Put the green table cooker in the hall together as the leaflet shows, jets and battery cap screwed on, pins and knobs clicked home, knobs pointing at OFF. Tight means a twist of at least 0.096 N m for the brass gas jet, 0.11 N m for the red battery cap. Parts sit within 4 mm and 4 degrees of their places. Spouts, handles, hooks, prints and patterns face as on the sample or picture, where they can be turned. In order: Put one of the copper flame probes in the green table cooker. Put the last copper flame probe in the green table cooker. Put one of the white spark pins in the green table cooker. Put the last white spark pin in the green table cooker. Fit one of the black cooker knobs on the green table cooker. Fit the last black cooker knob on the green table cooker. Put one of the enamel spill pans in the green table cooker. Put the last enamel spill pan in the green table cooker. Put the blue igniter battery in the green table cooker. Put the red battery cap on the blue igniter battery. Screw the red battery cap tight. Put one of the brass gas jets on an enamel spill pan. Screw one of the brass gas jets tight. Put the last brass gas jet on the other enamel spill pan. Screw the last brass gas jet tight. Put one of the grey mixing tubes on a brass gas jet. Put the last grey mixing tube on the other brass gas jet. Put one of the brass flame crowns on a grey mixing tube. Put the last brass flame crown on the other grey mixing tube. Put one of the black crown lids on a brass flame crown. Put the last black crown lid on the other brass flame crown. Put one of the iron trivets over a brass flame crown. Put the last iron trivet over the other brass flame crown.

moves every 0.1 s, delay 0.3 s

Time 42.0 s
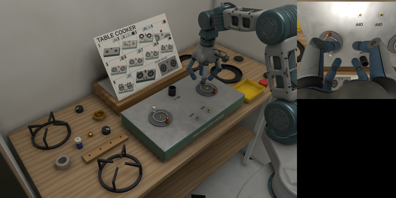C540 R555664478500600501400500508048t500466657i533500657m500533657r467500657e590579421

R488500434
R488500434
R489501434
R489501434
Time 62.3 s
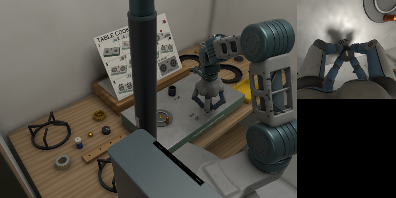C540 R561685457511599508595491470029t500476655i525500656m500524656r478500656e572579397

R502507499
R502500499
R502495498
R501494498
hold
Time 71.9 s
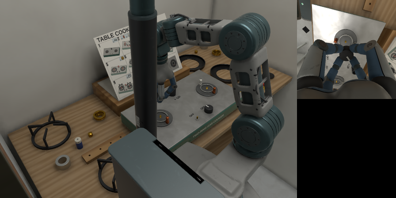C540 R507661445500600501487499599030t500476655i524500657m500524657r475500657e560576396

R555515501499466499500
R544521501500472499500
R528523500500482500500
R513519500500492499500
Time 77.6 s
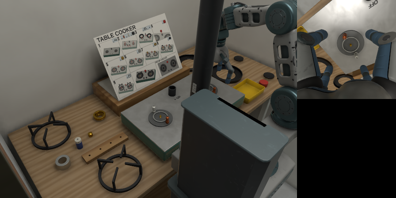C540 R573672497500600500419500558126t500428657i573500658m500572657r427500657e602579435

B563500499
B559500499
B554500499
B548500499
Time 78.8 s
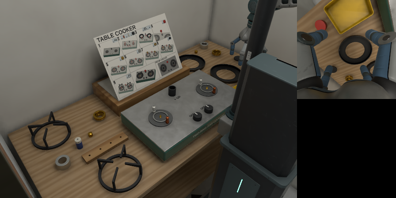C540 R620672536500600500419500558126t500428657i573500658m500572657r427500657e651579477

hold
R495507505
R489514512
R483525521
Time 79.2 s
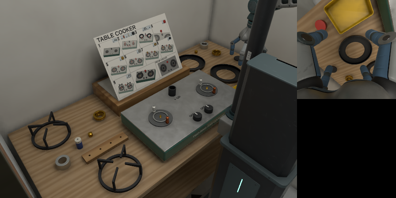C540 R620672536500600500419500558126t500428657i573500658m500572657r427500657e652579477

R478531526
R476535528
R476533528
R482526522
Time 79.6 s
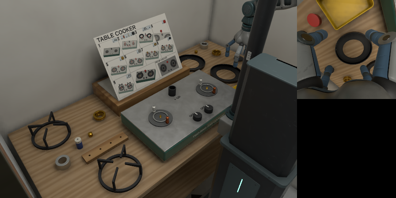C540 R615679542500600500419501558126t500428657i573500658m500572657r427500657e647582483

R488518515
R494509507
hold
hold
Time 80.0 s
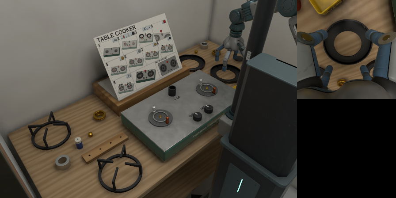C540 R606691552500600499419501558126t500428657i573500658m500572657r427500657e638591497

hold
hold
R500508500
R501516500
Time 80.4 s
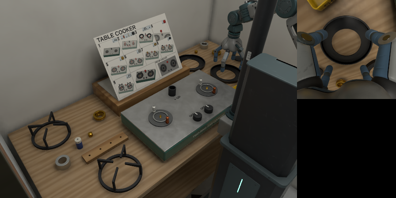C540 R605693554500600500419500558126t500428657i573500658m500572657r427500657e636593499

R501524500
R501527500
R500524500
R500518500
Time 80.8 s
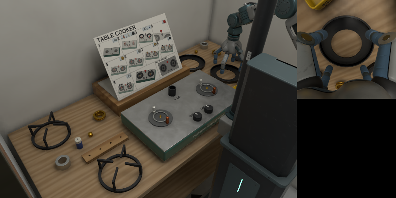C540 R605697554500600500419500558126t500428657i573500658m500572657r427500657e636594500

R500509500
R500503500
hold
hold
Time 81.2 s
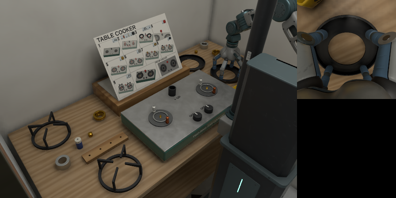C540 R605706554500600500419500558126t500428657i573500658m500572657r427500657e634598503

Rt500488500i512500500m500512500r489500500
Rr488500500
Rt500490500r490500500
Rt500490499i510500499m500510499r490500499
Rt500489498i511500498m500512498r488500498
Rt500487497i513500497m500514497r486500497
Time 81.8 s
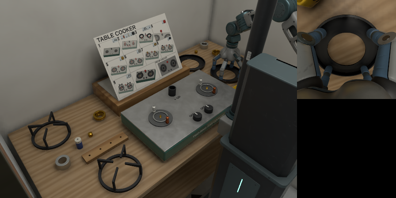C540 R605706554500600500419500558133t500424659i576500659m500576659r424500658e634598503

Rt500485496i515500496m500516496r484500496
Rt500484495i516500495m500517495r483500495
Rt500482495i518500495m500519495r481500495
R501500500t500481494i520500494m500521494r479500494
R501493500t500479493i521500493m500523493r478500493
R500481499t500478493i523500493m500524493r476500493
R498464497t500476492i524500492m500526492r475500492
R495449493t500475491i526500491m500528490r473500491
R490442485t500473490i528500490m500529489r471500490
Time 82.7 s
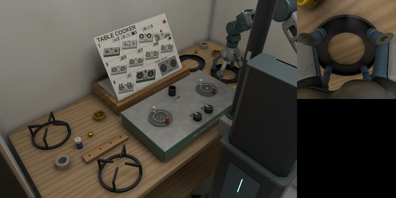C540 R606705554500600500419500558133t500424660i576500660m500576660r424500660e634598503

R483444474t500472489i529500489m500531488r470500489
R476453463t500470489i531500488m500533487r468500488
R470466455500499500500t500469489i532500488m500534487r467500488
R465479449t500467488i534500487m500536486r465500486
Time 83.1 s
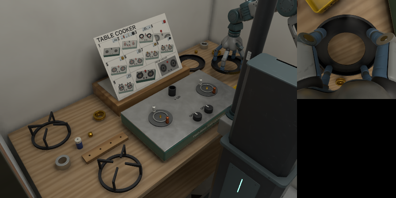C540 R604690552500600500419500558133t500423659i576500660m500576660r424500660e637589495

R463489445499499500500t500466486i535500486m500537484r464500485
R463495444t500465485i537500485m500539483r462500484
R463498444t500463485i538500484m500540482r461500483e492497482
R463499444t500462484i539500483m500542481r459500482e490499483
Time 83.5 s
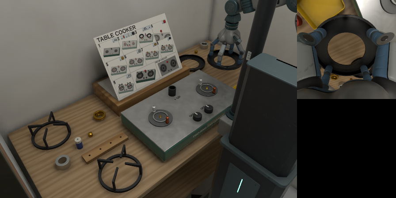C540 R592672533500600501418499558133t500423659i576500659m500576660r424500660e637581482

R465500446499499500500t500460483i541500482m500543480r458500481
R470500454i542500481m500545479r456500480
R477500465t500459482i544500480m500546478r455500479
R486499479i545500479m500548477r453500477
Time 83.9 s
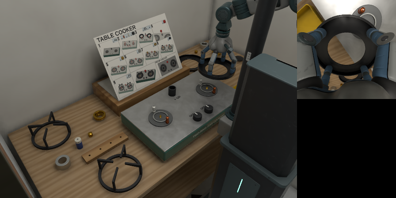C540 R576671510500600501418500558133t500423659i576500659m500576659r424500659e633579474

R494499491i546500478m500549476
Ri547500478r451500476
Ri548500477m500550475r451500475
Ri548500476m500551474r450500474
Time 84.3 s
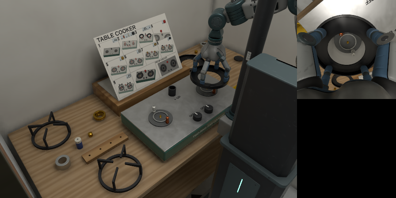C540 R566671495500600500418500557134t500423659i576500659m500576659r424500659e629578471

Ri549500475r449500473
Ri550500475
Ri550500474
Ri551500474
hold
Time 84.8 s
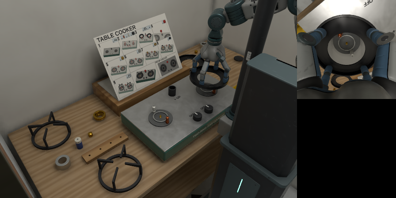C540 R566671495500600500418500557134t500423659i576500659m500576659r424500659e628578471

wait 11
R500509500
R499519500
R499527500
R500529500
R500525500
R500519500
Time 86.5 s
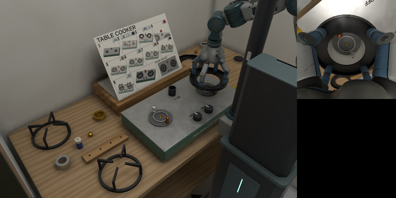C540 R566674495500600500418500557134t500423659i576500659m500576659r424500659e627579471

R500514500
R501509500
R501505500
hold
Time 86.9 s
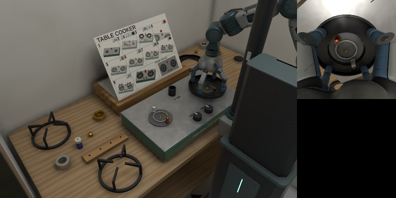C540 R566684495500600500418500557134t500423659i576500659m500576659r424500659e623582473

R500501500
hold
hold
hold
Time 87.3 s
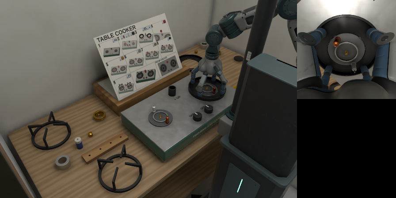C540 R566687495500600500418500557134t500423659i576500659m500576659r424500659e622582473

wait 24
R500500500t500488496i517500494m500517494r483500494
Rt500497498i505500497m500505497r495500497
R500499500t500500498i502500498m500501498r499500498
R500497500t500502499i499500499m500498499r502500499
R500487501t500501500i501500500m500501500r500500499
R500476506t500519501i471500500m500471500r529500500
R498470523t500537498i445500492m500445492r555500492
R496471542t500499499i500500499m500501499r498500500
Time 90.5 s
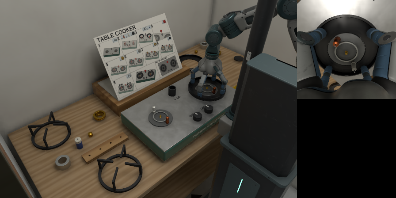C540 R566687495500600500418500557133t500424657i576500658m500575657r425500657e622582473

R494480557t500486499
R494489563
R494495566r485500499
R494498566
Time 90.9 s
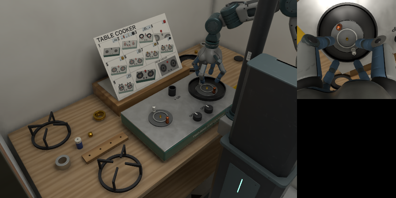C540 R565676504500600500418500557072t500449658i541500656m500540656r460500656e624581476

R494500566m500502500
R494501566
R493502566
R493504565
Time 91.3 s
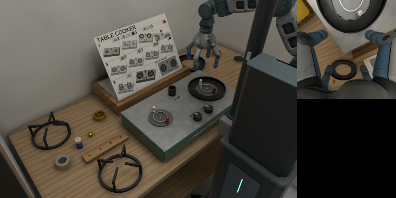C540 R563673531500600499418501557124t500428657i571500657m500571657r428500658e617587489

R493510564
R493518562
R494530553
R495540542
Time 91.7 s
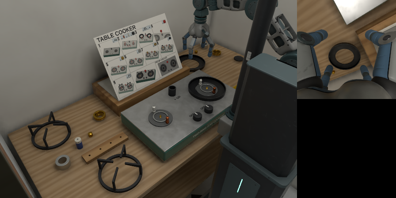C540 R560673558500600499418501557126t500428657i572500657m500572657r428500658e607598505

R497538525
R497530511
R498516503
R499506501
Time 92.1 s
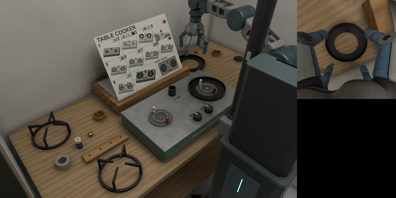C540 R559684580500600499418501557126t500428657i572500657m500572657r428500657e597617520

hold
hold
hold
R500507499
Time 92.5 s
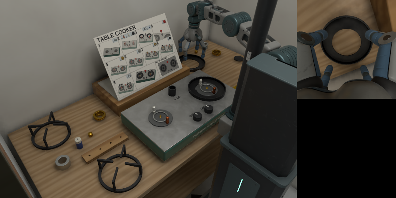C540 R558693584500600500418500557126t500428657i572500657m500572657r428500657e595623522

R500516499
R501524500e502513502
R500527500
R500525500
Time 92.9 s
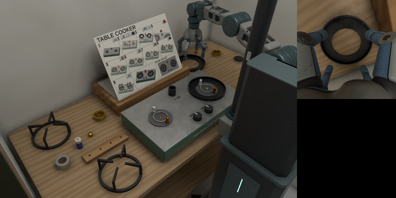C540 R558693583500600500418500557126t500428657i572500657m500572657r428500657e595623522

R500519500
R500509500
R501503500
hold
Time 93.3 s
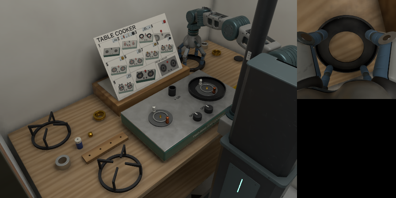C540 R558704583500600500418500557126t500428657i572500657m500572657r428500657e595628522

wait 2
Rt500489500i512500500m500511500r489500500
Rt500487500i513500500m500512500r487500500
Rr489500500
Rt500491499i510500499m500510499r490500499
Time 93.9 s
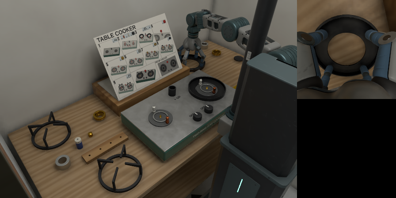C540 R558706583500600500418500557126t500428657i572500657m500572657r428500657e595629523

Rt500489498i511500498m500512498r488500498
Rt500487497i513500497m500514497r487500497
Rt500486497i515500497m500516497r485500497
Rt500484496i516500496m500517496r483500495
Rt500483495i518500495m500519495r482500494
Rt500481494i520500494m500521493r480500493
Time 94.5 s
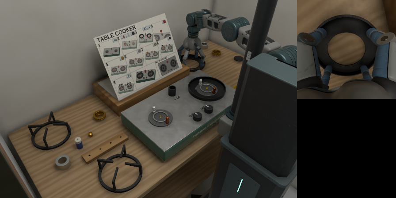C540 R558706583500600500418500557133t500423660i576500660m500576660r424500660e595629522

R500501500t500480494i521500494m500522493r478500493
R500500500t500478493i523500493m500524492r477500493
R500493500t500477492i524500492m500526491r475500492
R500481499t500475491i526500491m500527490r473500491
R501463498t500474490i527500490m500529489r472500490
R504448496t500472490i529500489m500531489r470500489
R509440489t500471490i530500489m500532488r469500489
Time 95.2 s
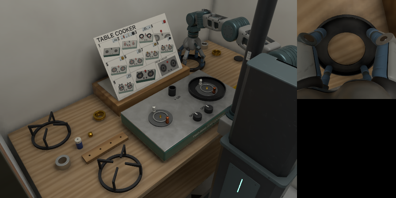C540 R558706583500600500418500557133t500423660i576500660m500576660r424500659e595629522

R516440481t500469489i532500488m500534487r467500488
R526450471t500468488i533500487m500536486r466500487
R535465461t500466487i535500486m500537485r464500486e545455470
R537480451t500465486i536500485m500539484r463500485
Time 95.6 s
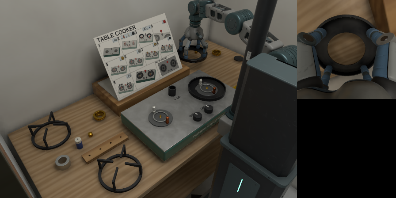C540 R560687582500600500418500557133t500423659i576500659m500576659r424500659e598617520

R534491444t500464485i538500484m500540483r461500484
R520498438t500462484i539500483m500542482r460500483
R505500435t500461484i541500482m500543481r458500482
R490500435t500460483i542500481m500545480r457500481
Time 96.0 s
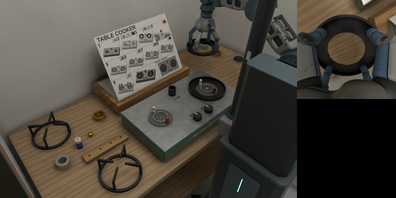C540 R572671567500600501418499557134t500423659i576500659m500576659r424500659e614598508

R478500437t500459482i544500480m500546478r455500479
R469500440i545500479m500548477r454500478
R464500443i546500477m500548476r453500477
R461500445i548500476m500549475r452500476
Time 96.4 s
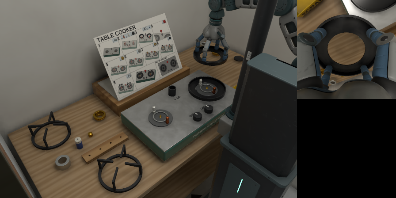C540 R576671541500600501418499557134t500423659i576500659m500576660r424500660e624586491

R460500445i549500475m500550474r451500475
R460499445i550500475m500551474r450500475
R461499446i550500474r449500474
R461500446i551500473r449500473
